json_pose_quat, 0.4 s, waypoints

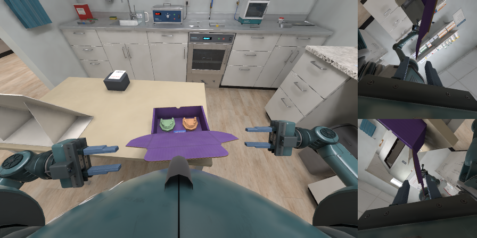R 336 -243 943, 8 99 -10, -63 -3 -77, 40. L 236 166 997, 9 -100 0, 62 6 78, 40. Base. Head 0 49. Camera 108 0 1297, 66 0 -75, 0 -100 0
{"right": {"position": [0.336, -0.243, 0.943], "rotation": [0.640, -0.689, 0.278, 0.196], "gripper": 0.040}, "left": {"position": [0.236, 0.166, 0.997], "rotation": [0.678, 0.656, 0.263, -0.203], "gripper": 0.040}, "base": [0.000, 0.000, 0.000], "head": [0.000, 0.849]}

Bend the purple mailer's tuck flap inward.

{"left": {"position": [0.239, 0.106, 0.999], "rotation": [0.678, 0.655, 0.265, -0.205], "gripper": 0.034}, "head": [0.002, 0.848]}
